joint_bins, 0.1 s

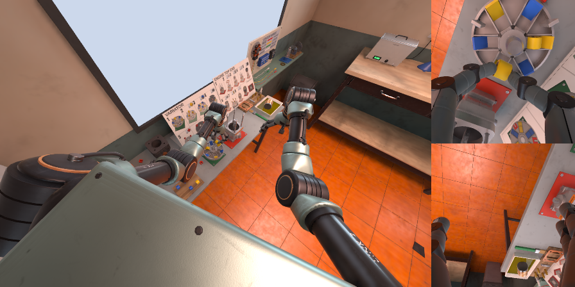R joints 46 -20 60 -14 -101 -78, 638 -63 291, 9 2 -100, 2 100 2, 126, tips 0 -75 146, 12 74 147, -12 74 147. L joints 31 -1 62 -1 -94 -82, 579 230 145, -1 1 -100, -13 99 1, 26, tips 0 14 145, 12 -16 146, -12 -41 147. Torso joints 904. Base. Camera 121 30 854, 50 23 -83, 41 -91 0

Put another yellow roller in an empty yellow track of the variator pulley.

128 128 128 128 128 128 255 128 128 128 128 128 128 128 128 128 130 128 118 127 136 126 22 128 128 128 128 128 128 128 128 128 128 128 128 128
